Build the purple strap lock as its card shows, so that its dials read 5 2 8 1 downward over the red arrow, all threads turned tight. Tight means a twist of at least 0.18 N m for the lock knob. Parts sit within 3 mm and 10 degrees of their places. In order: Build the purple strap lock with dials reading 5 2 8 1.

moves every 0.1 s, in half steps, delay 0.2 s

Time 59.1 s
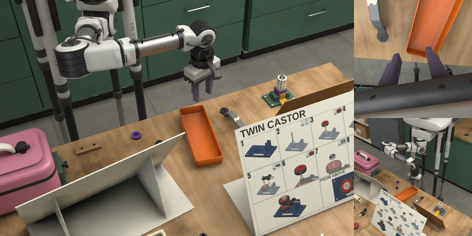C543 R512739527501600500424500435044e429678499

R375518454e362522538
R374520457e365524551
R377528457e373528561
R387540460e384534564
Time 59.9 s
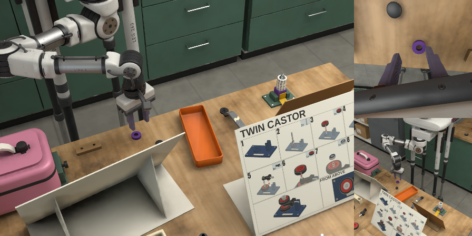C543 R463754509500600501424501434044e373692519

R500516500
hold
R500500500
hold
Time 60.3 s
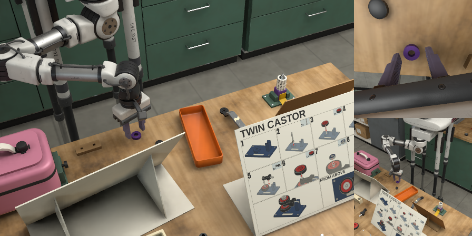C543 R462759509500600501424501435044e372694519

R498502501
R501510504
R501518507
R501522507
R500520503498500501460
R501512502498500501460
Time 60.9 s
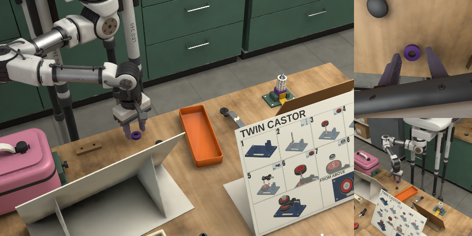C543 R461761510500600501424500435044e372695519

R500502500500500500460
R500500500
R500500500500500500468
hold
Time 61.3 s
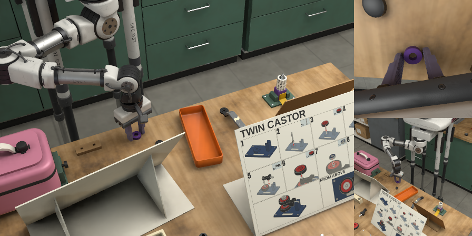C543 R461763510500600500424500435031e372697519

hold
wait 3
R500482500
R504462502
R524432506e517460489
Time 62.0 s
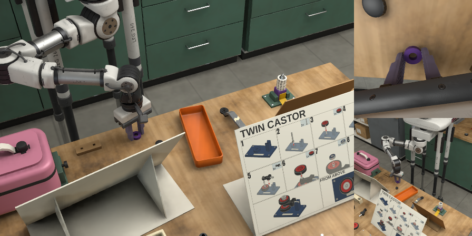C543 R461763510499600500424500435031e372697519

R550412515e544446471
R586424530e581452447
R616452541502500499500e616464433
R631470546e636470435
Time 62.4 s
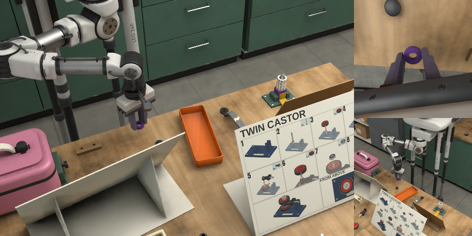C543 R467750512500600500424499435031e377689516

R634476546e645476445
R634478546e649478460
R634480546e651480474
R633480545e647482488
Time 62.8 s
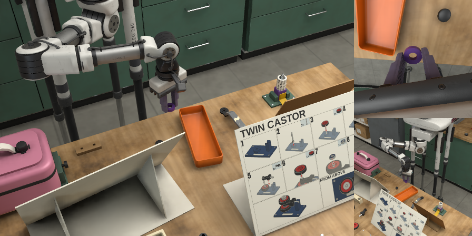C543 R493742521499600500424500435031e405682502

R633480545500500500500e645484501
R631480546e642490513
R631480546e637492525
R633480545e633494536
